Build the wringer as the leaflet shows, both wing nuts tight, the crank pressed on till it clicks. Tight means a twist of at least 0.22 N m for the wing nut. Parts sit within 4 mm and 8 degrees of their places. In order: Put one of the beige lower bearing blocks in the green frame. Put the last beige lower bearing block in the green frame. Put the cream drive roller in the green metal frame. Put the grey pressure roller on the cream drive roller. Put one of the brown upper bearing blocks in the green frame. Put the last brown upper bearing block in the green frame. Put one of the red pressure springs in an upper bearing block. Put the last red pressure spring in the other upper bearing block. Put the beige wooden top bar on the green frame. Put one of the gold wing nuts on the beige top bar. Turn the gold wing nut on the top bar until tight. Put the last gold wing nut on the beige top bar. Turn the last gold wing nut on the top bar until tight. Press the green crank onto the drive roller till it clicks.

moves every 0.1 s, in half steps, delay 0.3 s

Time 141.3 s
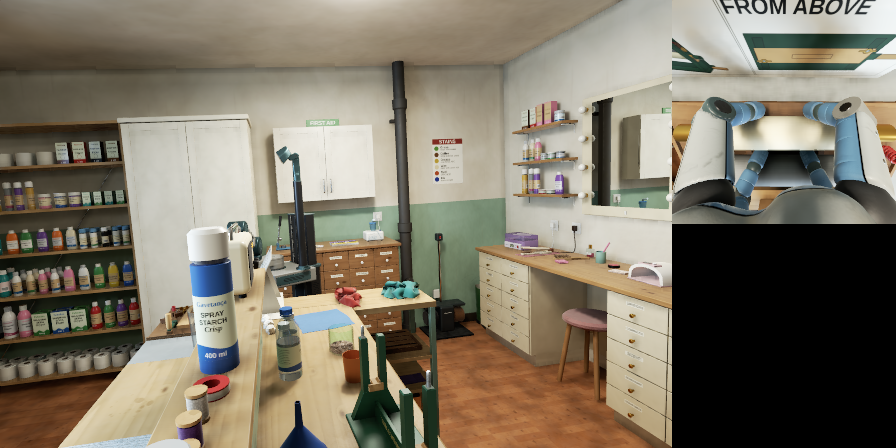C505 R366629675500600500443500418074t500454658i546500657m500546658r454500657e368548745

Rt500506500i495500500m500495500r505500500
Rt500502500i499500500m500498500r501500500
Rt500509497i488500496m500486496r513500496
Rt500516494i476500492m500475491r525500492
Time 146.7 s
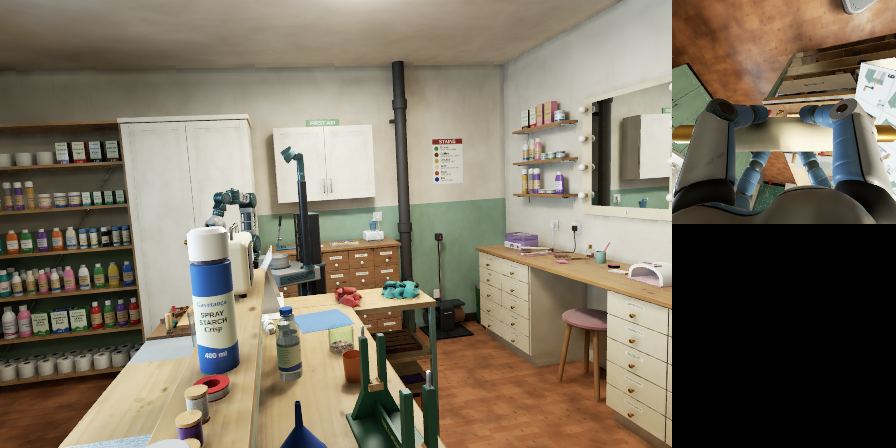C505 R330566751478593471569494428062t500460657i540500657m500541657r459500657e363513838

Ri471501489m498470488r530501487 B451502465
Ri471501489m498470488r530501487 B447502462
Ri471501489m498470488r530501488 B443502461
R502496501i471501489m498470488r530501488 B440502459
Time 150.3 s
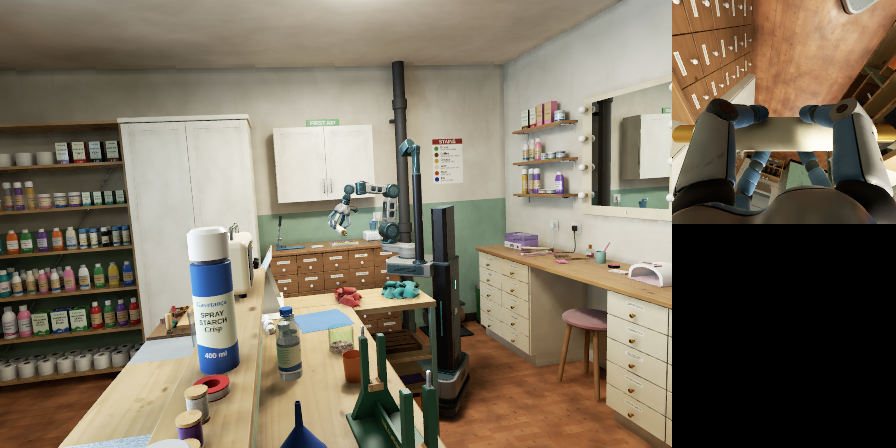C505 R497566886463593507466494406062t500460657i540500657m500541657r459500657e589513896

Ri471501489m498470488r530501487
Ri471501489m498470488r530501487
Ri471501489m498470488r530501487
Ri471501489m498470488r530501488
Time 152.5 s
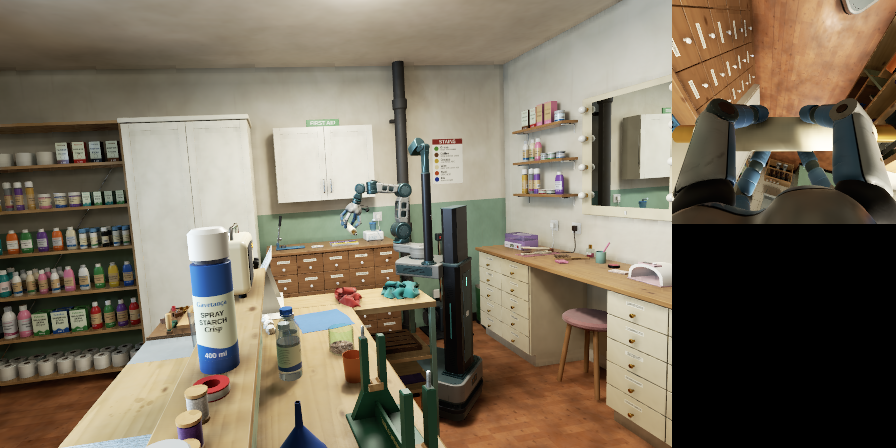C505 R517566889465593511456494411062t500460657i540500657m500541657r459500657e610513888

Ri471501489m497470488r530501488 B449502458
Ri471501489m497470488r530501488 B446502457
Ri471501489m497470488r530501487 B443502455
Ri471501489m497470488r530501487 B440503451
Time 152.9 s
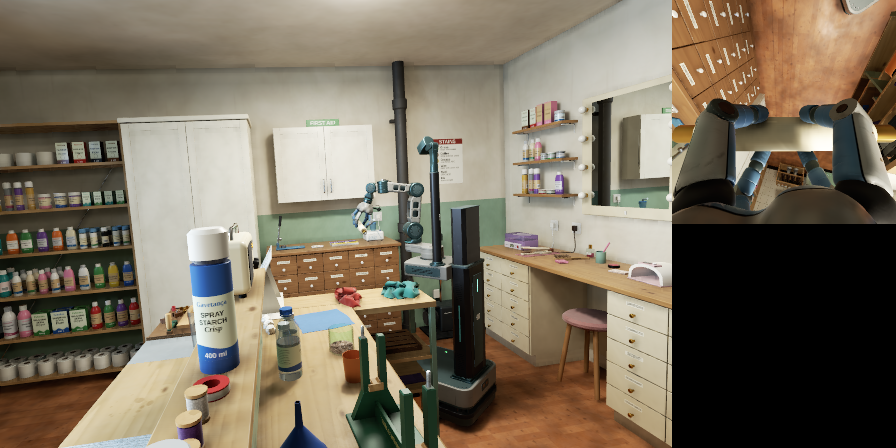C505 R537566890466593515446494416062t500460657i540500657m500541657r459500657e629513879

R502496501i471501489m497470488r530501488 B437503448
Ri471501489m497470488r530501488 B435503448
Ri471501489m497470488r530501488 B433503447
Ri471501489m497470488r530501487 B432504444
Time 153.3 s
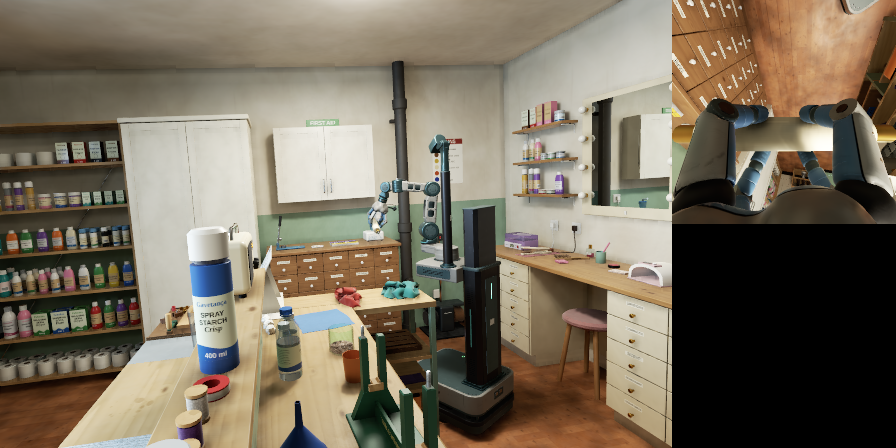C505 R563566888468593519435494424062t500460657i540500657m500541657r459500657e653513864

Ri471501489m497470488r530501487 B430504442
Ri471501489m497470488r530501488 B428504443
Ri471501489m497470488r530501488 B427504443
Ri471501489m497470488r530501488 B426504440
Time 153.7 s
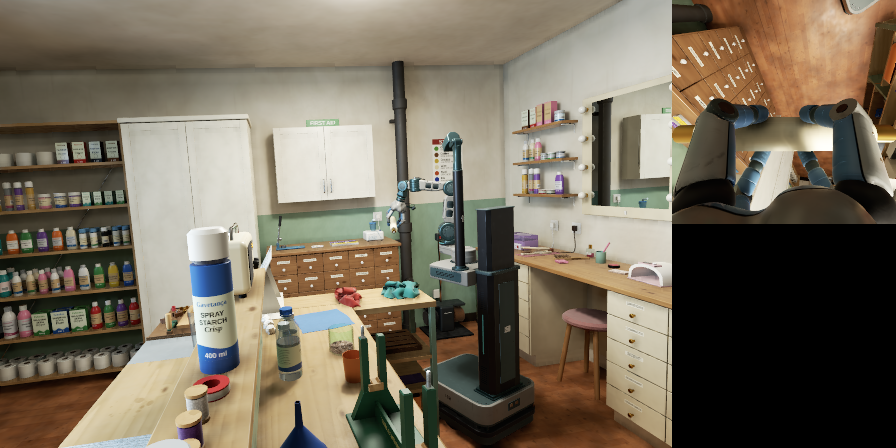C505 R593566881472593524423494436062t500460657i540500657m500541657r459500657e678513842

R502498501i471501489m497470488r530501487 B425505439
Ri471501489m497470488r530501487 B425505439
Ri471501489m497470488r530501488 B425505441
Ri471501489m497470488r530501488 B425504442
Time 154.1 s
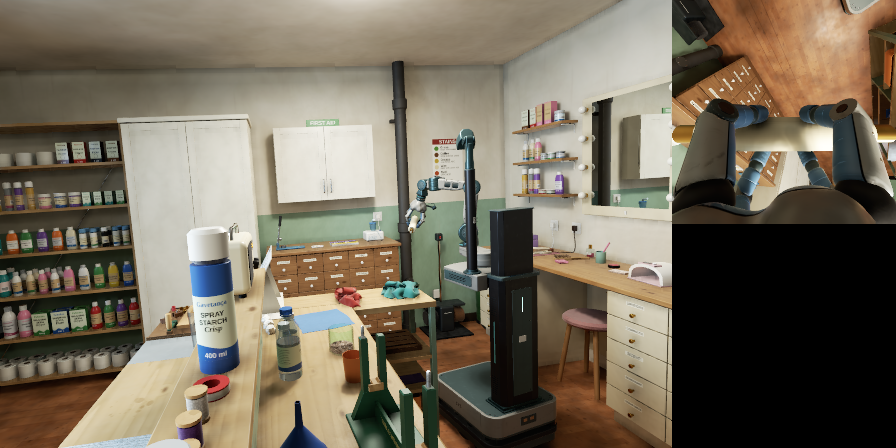C505 R624566868477593529413494451062t500460657i540500657m500541657r459500657e700513814

Ri471501489m497470488r530501487 B426504441
Ri471501489m497470488r530501487 B427505440
Ri471501489m497470488r530501487 B427505441
Ri471501489m497470488r530501488 B428504444
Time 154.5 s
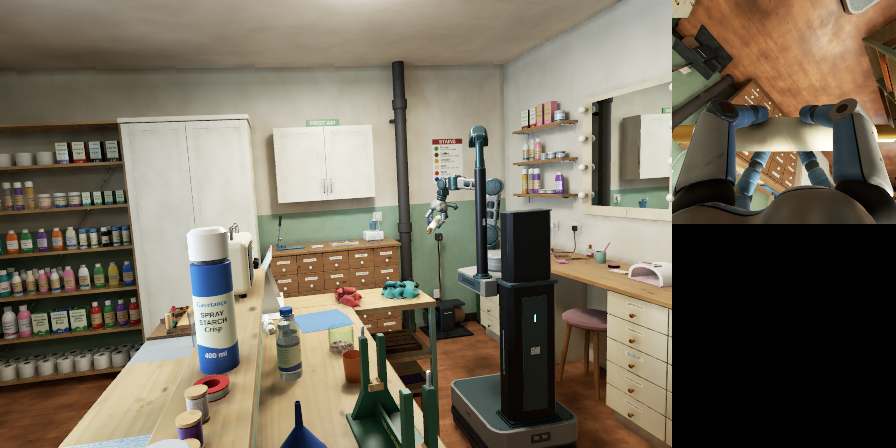C505 R653566848483593533406494468062t500460657i540500657m500541657r459500657e718513781

Ri471501489m497470488r531501488 B429504446
Ri471501489m497470488r531501487 B431504445
Ri471501489m497470488r531501487 B433504447
Ri471501489m497470488r531501487 B436504450
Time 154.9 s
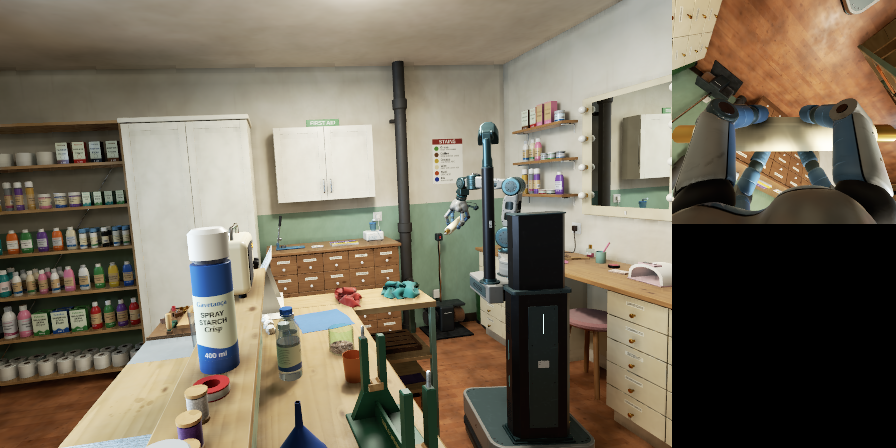C505 R677566824489593535401494486062t500460657i540500657m500541657r459500657e729513747

Ri471501489m497470488r531501487 B438503452
Ri471501489m497470488r531501487 B440503455
R498496499i471501489m497470488r531501487 B443503457
Ri471501489m497470488r531501487 B446502459
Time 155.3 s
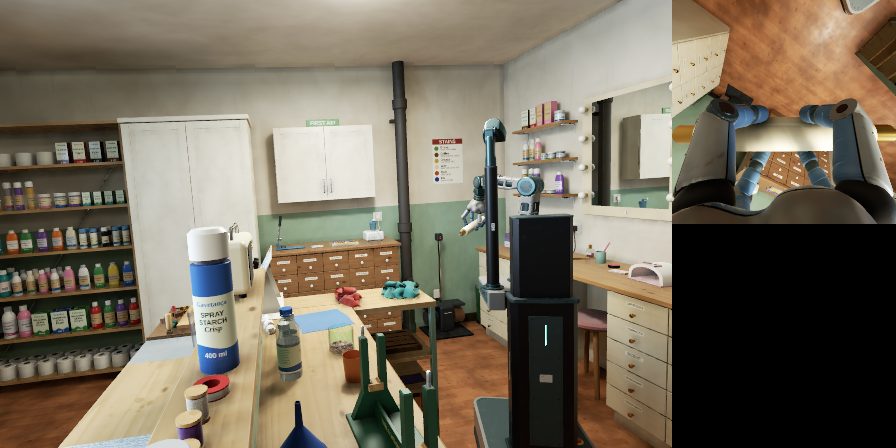C505 R696566799495593537400494503062t500460657i540500657m500541657r459500657e733513714

Ri471501489m497470488r531501487 B449502463
R498498499i471501489m497470488r531501487 B452502464
Ri471501489m497470488r531501487 B456502466
Ri471501489m497470488r531501487 B460501470
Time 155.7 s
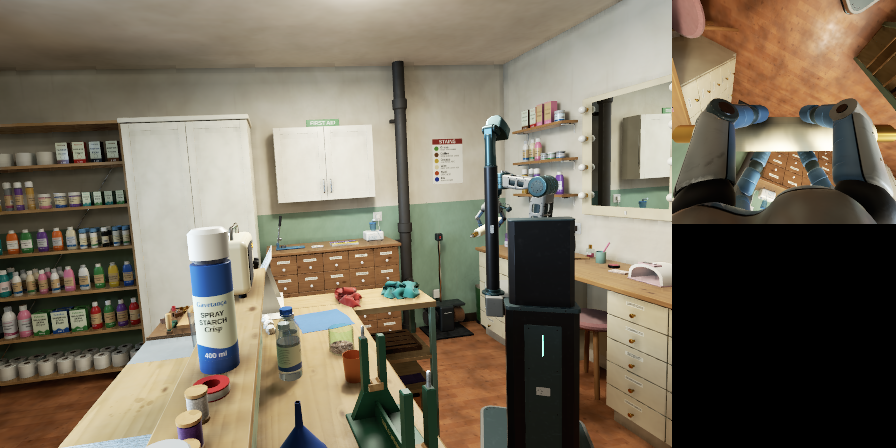C505 R707566775500593537402494517062t500460657i540500657m500541657r459500657e732513685

Ri471501489m497470488r531501487 B463501474
Ri471501489m497470488r531501487 B467501477
Ri471501489m497470488r531501487 B471501479
Rt500517495i471501489m497470488r531501487 B475500483
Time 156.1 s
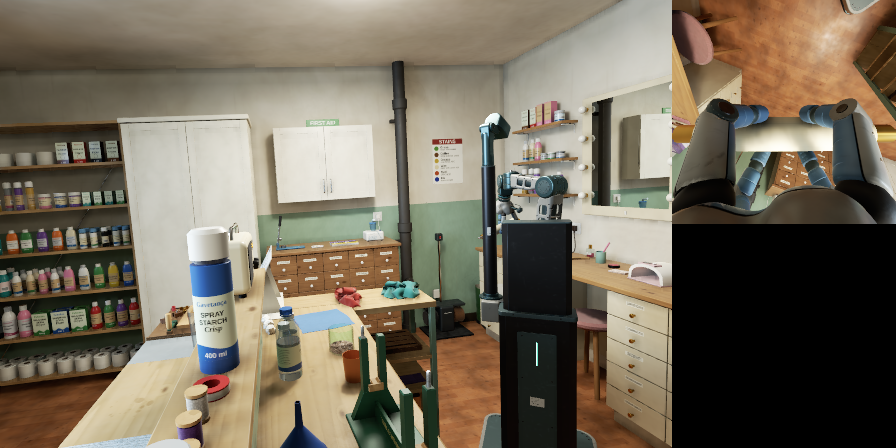C505 R714566755505593537404494528062t500460657i540500657m500541657r459500657e729513663

R497498501i472501489m497470488r531501487 B479500487
Ri472501489m497470488r531501487 B484500489
Ri471501489m497470488r531501487 B488500491
Ri471501489m497470488r531501487 B492500493
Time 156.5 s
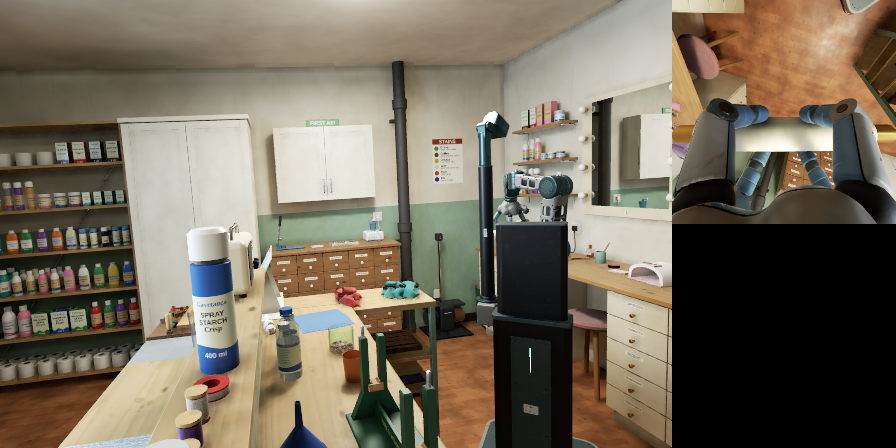C505 R717566742507593536407494535062t500460657i540500657m500541657r459500657e725513649

Ri472501489m497470488r531501487
Ri472501489m497470488r531501487
Ri472501489m497470488r531501487
Ri472501489m497470488r531501487
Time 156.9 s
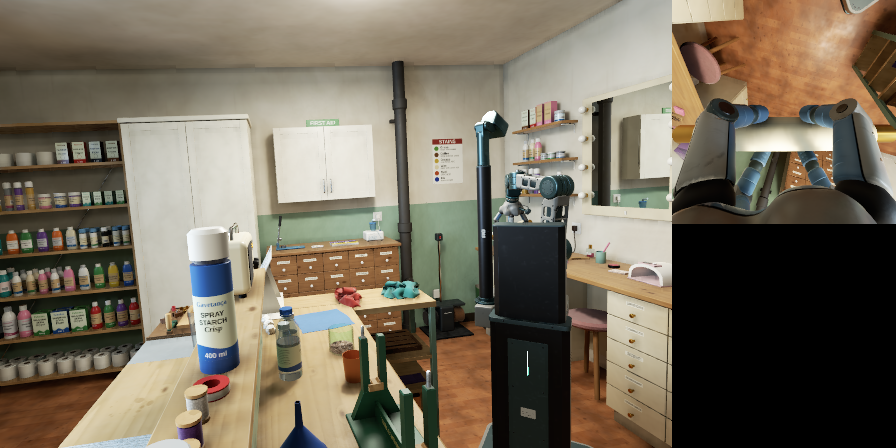C505 R716566736508593536407494537063t500460657i540500657m500541657r459500657e723513643

Ri472501489m497470488r531501487
Ri472501489m497470488r531501487
Ri472501489m497470488r531501487
Ri472501489m497470488r531501487
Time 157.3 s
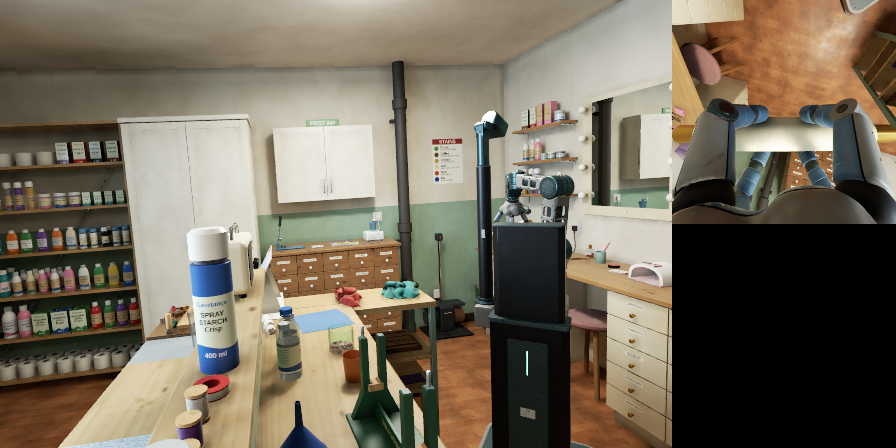C505 R717566736508593536407494537063t500460657i540500657m500541657r459500657e723513643

Ri472501489m497470488r531501487
Ri472501489m497470488r531501487
Ri472501489m497470488r531501487
Ri472501489m497470488r531501487 B499500501
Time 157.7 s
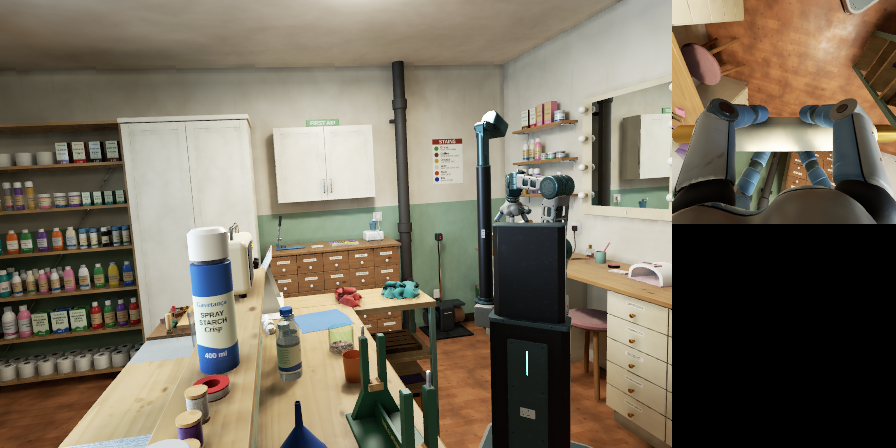C505 R717566736508593536408494538063t500460657i540500657m500541657r459500657e723513643

Ri472501489m497470488r531501487 B495500506
Ri472501489m497470488r531501487 B489500515
Ri472501489m497470488r531501487 B482500525
Ri472501489m497470488r531501487 B475499535
R497496497i472501489m497470488r531501487 B469499544
Ri472501489m497470488r531501487 B463498550
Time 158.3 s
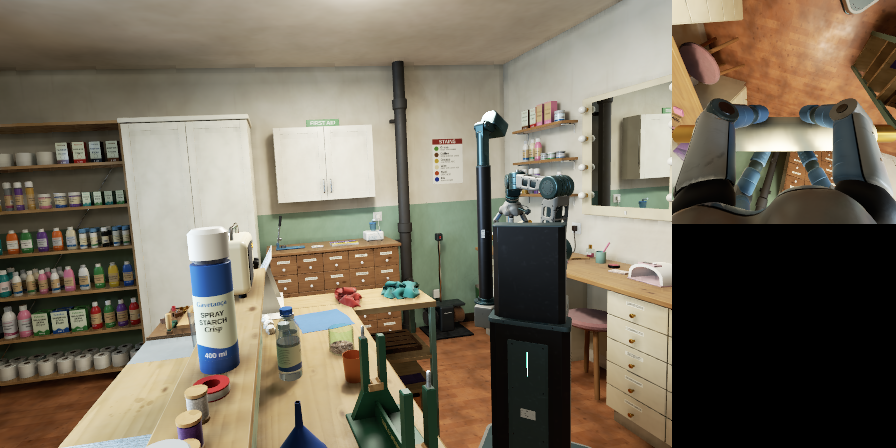C505 R714566735508593536407494536063t500460657i540500657m500541657r459500657e721513642

R497496497i472501489m497470488r531501487 B457497557
Ri472501489m497470488r531501487 B452497563
Ri472501489m497470488r531501487 B448496567
R501496498i472501489m497470488r531501487 B444496572
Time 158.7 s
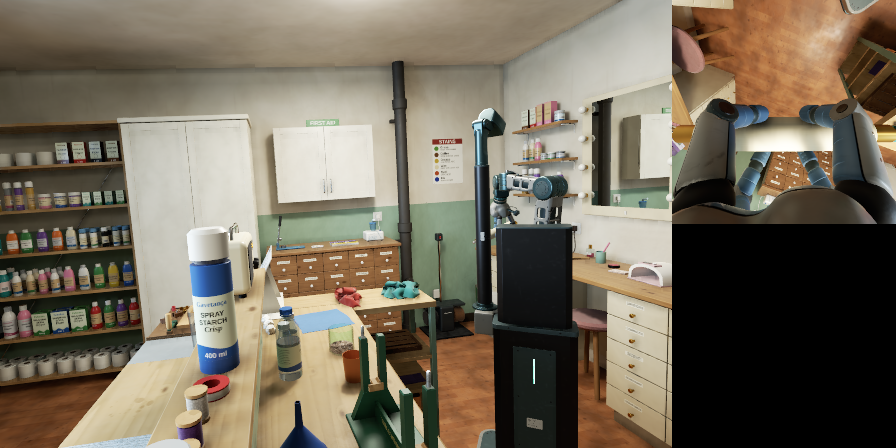C505 R692566726504593537403494525063t500460657i540500657m500541657r459500657e711513635

Ri472501489m497470488r531501487 B441495576
Ri472501489m497470488r531501487 B438495578
R501496498i472501489m497470488r531501487 B436495580
Ri472501489m497470488r531501487 B435495580
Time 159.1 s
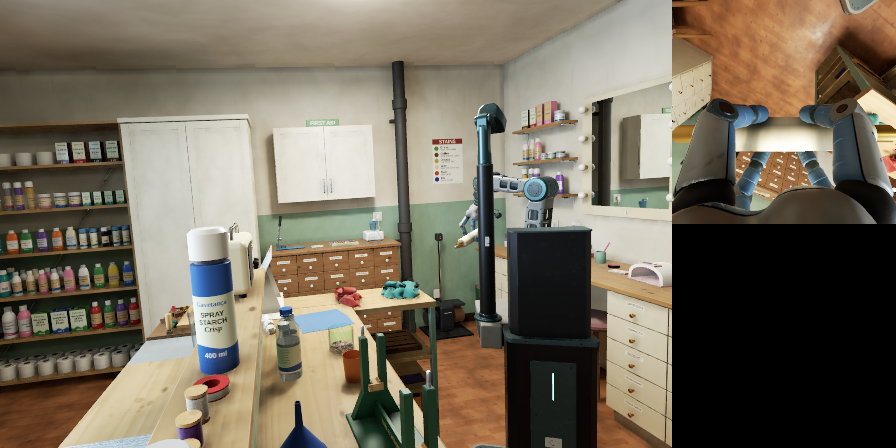C505 R658566706496593537400494505063t500460657i540500657m500541657r459500657e694513620

Ri472501489m497470488r531501487 B435494581
Ri472501489m497470488r531501487 B435494581
Ri472501489m497470488r531501487 B436495578
Ri472501489m497470488r531501487 B437495575
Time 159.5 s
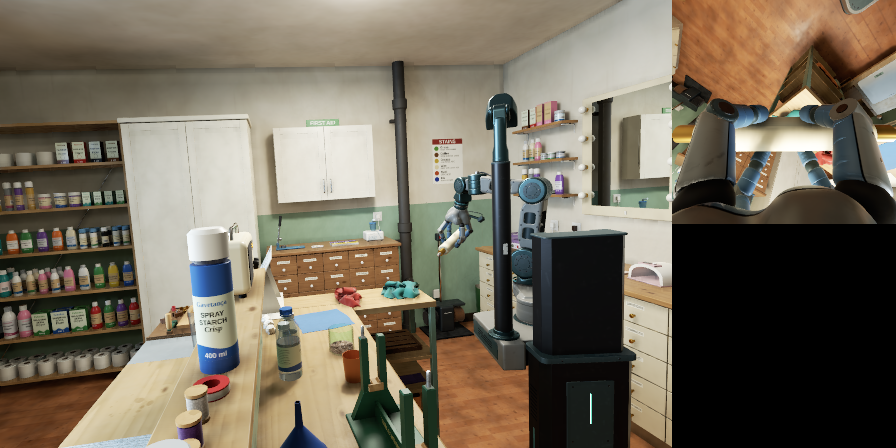C505 R623566672487593535402494481063t500460657i540500657m500541657r459500657e679513598

Ri472501489m497470488r531501487 B440495574
Ri472501489m497470488r531501487 B443495571
Ri472501489m497470488r531501487 B447496564
Ri472501489m497470488r531501487 B451496558
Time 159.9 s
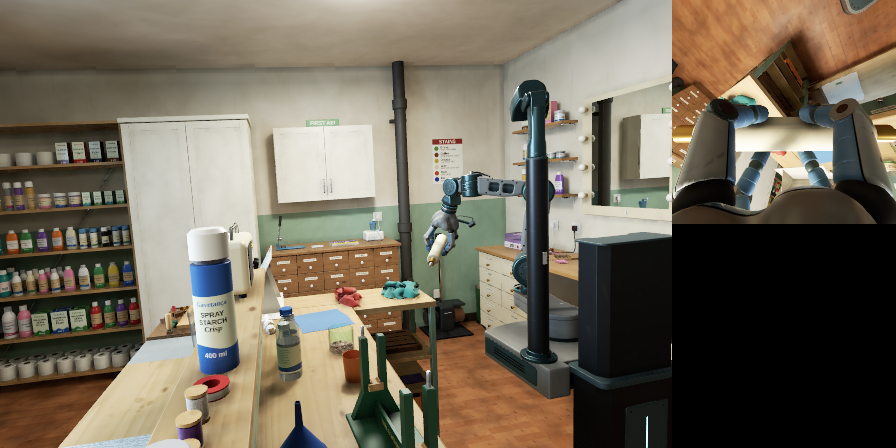C505 R597566631479593531410494458063t500460657i540500657m500541657r459500657e669513572

Ri472501489m497470488r531501487 B456497553
Ri472501489m497470488r531501487 B462497547
R503498503i472501489m497470488r531501487 B467498539
Ri472501489m497470488r531501487 B473498531
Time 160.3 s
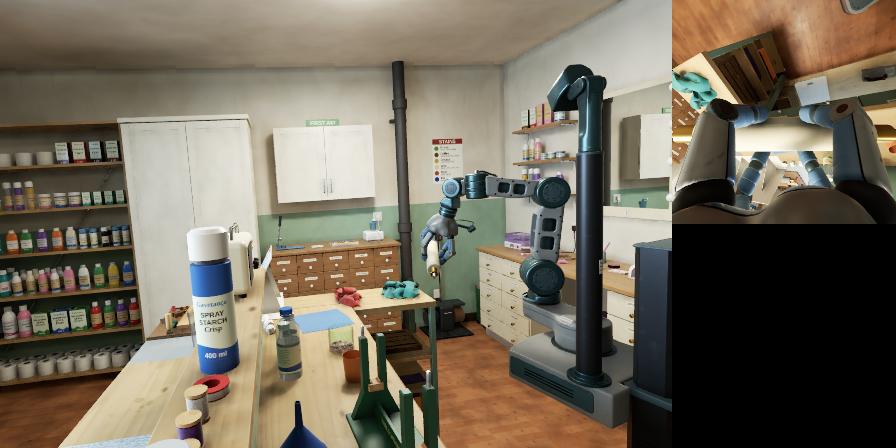C505 R583566591473593526420494440063t500460657i540500657m500541657r459500657e666513549

Ri472501489m497470488r531501487 B480499522
Ri472501489m497470488r531501487 B487499514
R501498504i472501489m497470488r531501487 B494499507
R501496503i472501489m497470488r531501487
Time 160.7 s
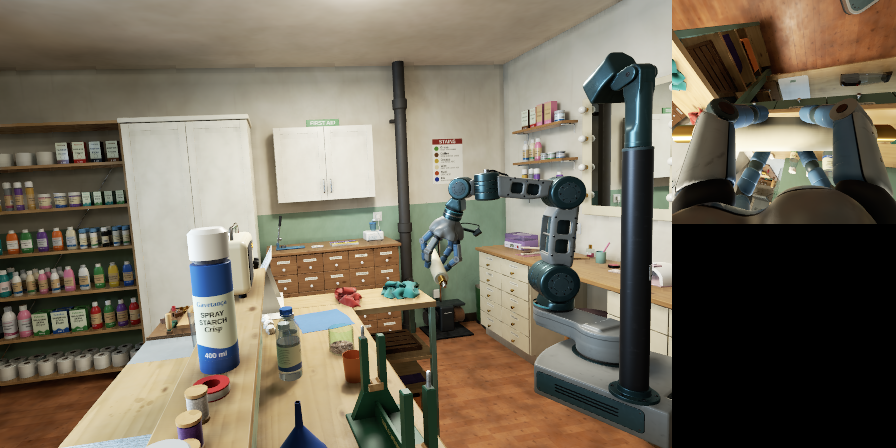C505 R579566565470593522429494430062t500460657i540500657m500541657r459500657e667513535

Ri472501489m497470488r531501487
Ri472501489m497470488r531501487
Ri472501489m497470488r531501487
Ri472501489m497470488r531501487
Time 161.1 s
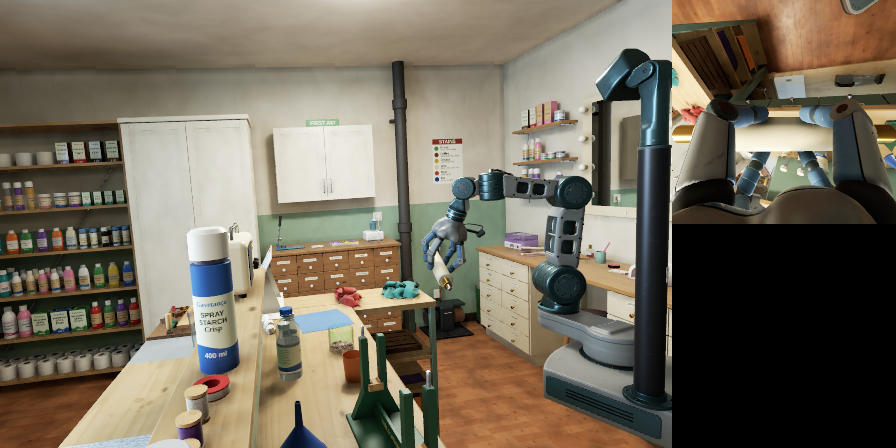C505 R580566560470593521431494428063t500460657i540500657m500541657r459500657e668513531

Ri472501489m497470488r531501487
Ri472501489m497470488r531501487
Ri472501489m497470488r531501487
Ri472501489m497470488r531501487
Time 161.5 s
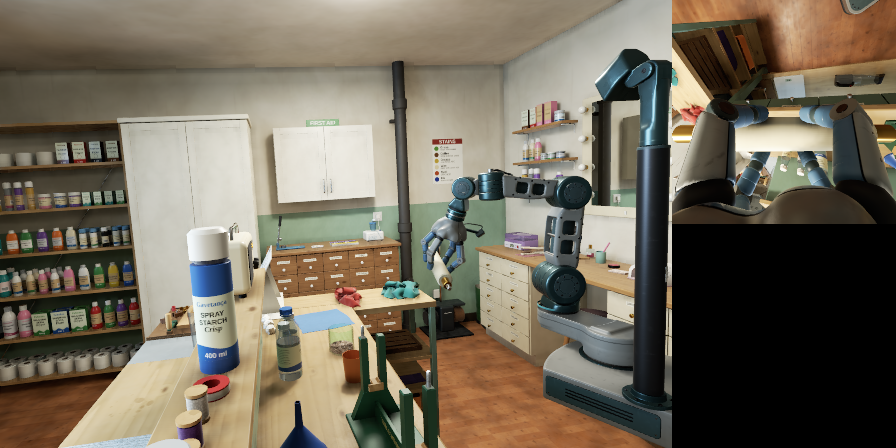C505 R579566560470593521431494428063t500460657i540500657m500541657r459500657e668513531

Ri472501489m497470488r531501487
Ri472501489m497470488r531501487 B500500500
Ri472501489m497470488r531501487e499502489
Ri472501489m497470488r531501487e496504480
Ri472501489m497470488r531501487e494504473
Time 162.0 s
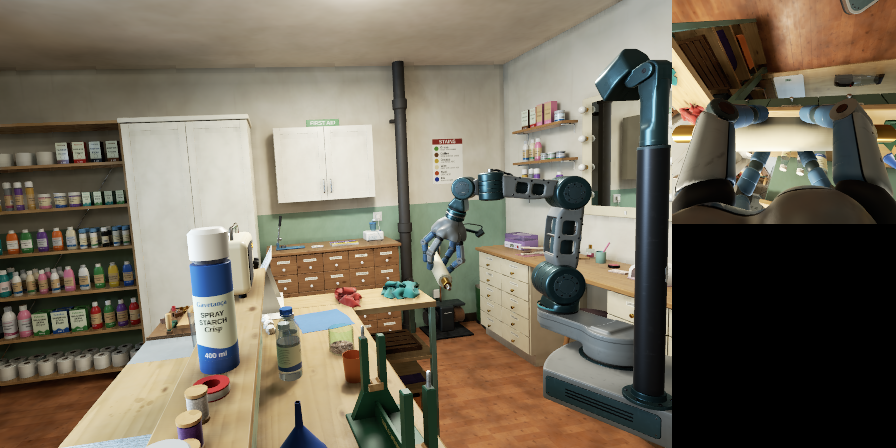C505 R579566560469593521431494428063t500460657i540500657m500541657r459500657e668513531

Ri472501489m497470488r531501487e493506470
Ri472501489m497470488r531501487e492506468
Ri472501489m497470488r531501487e491506465
Ri472501489m497470488r531501487e489504463
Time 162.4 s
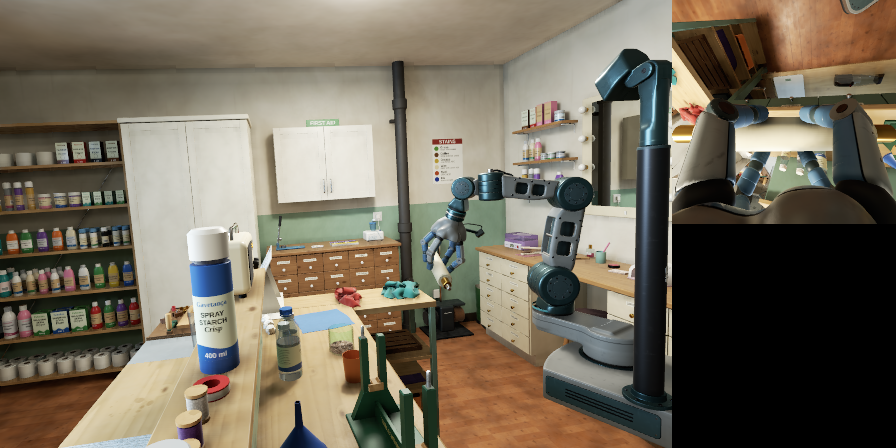C505 R579566560469593521431494428062t500460657i540500657m500541657r459500657e667514528

Ri472501489m497470488r531501487e485504461
Ri472501489m497470488r531501487e484504459
Ri472501489m497470488r531501487e484504461
Ri472501489m497470488r531501487e482502460
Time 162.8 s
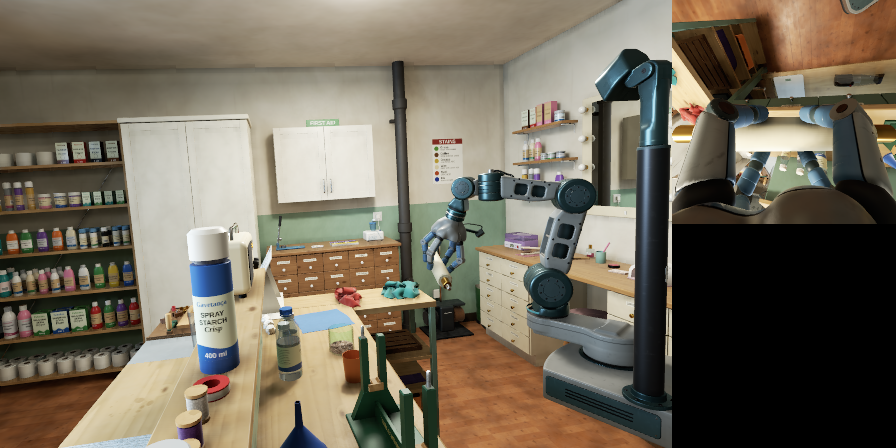C505 R579566560469593521431494428062t500460657i540500657m500541657r459500657e665515521

Ri472501489m497470488r531501487e480502460
Ri472501489m497470488r531501487e477502461
Ri472501489m497470488r531501487e477502463
R498496493499506502500i472501489m497470488r531501487
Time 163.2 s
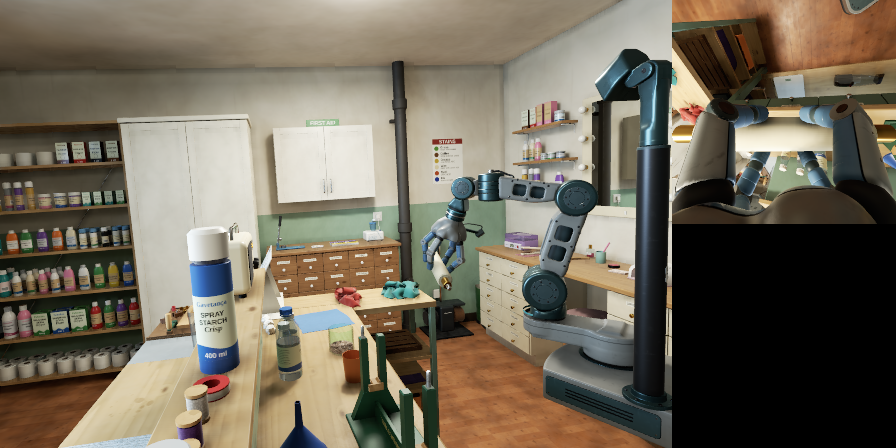C505 R579566560469593521431494428062t500460657i540500657m500541657r459500657e662515513

R493496483495512503500i472501490m497470488r531501487
R485498463491522503500i472501490m497470488r531501487e490498486
R476498446485534506500i472501489m497470488r531501487
R467500423481546506500i472501489m497470488r531501487
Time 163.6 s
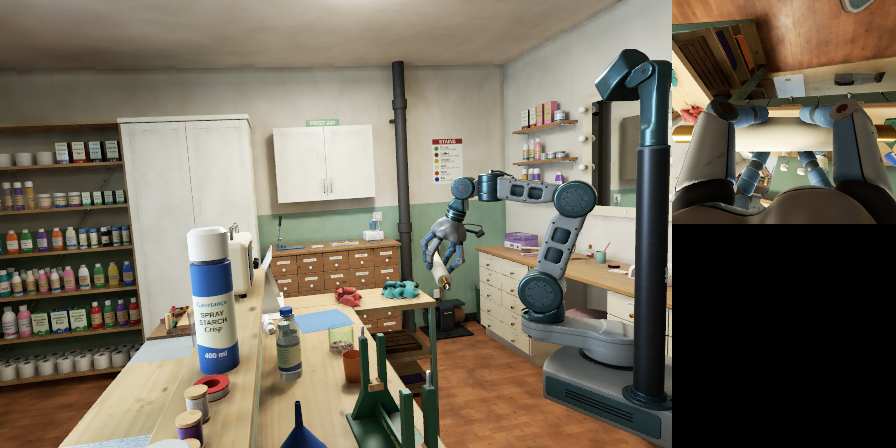C505 R579566559469593521429493430062t500460657i540500657m500541657r459500657e658516505

R462498411478554508500i472501489m497470488r531501487
R458500404476560509500i472501489m497470488r531501487
R455500401476562509500i472501489m497470488r531501487
R457500401475562506500i472501489m497470488r531501487
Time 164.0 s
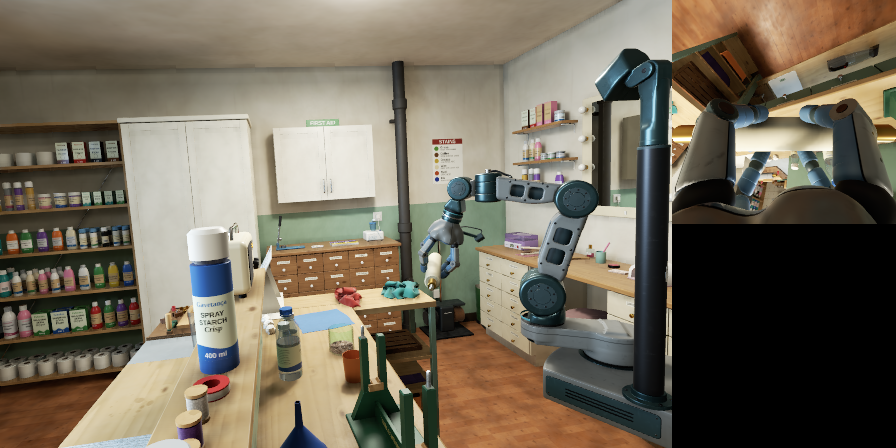C505 R573567546471594519413483453062t500459657i541500657m500541657r459500657e656516502

R457500401475562506500i472501489m497470488r531501487
R456500403477562507500i472501489m497470488r531501487
R456498403477562507500i472501489m497470488r531501487
R457498401477562505500i472501489m497470488r531501487
